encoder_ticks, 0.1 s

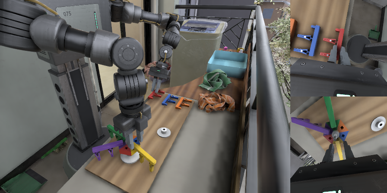R joints 99 17 -117 73 -68 15 151, 619 -202 109, 1 1 -100, 7 100 1, 30. L joints 68 54 -91 122 -50 -8 -110, 413 186 48, 5 -54 -84, -98 -18 5, 12. Torso joints 719. Camera 899 -481 525, -54 65 -53, 78 63 -3
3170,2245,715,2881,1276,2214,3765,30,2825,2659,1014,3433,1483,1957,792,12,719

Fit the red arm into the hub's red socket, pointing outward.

3223,2285,739,2965,1294,2224,3651,30,2880,2616,1051,3437,1442,1996,980,0,719
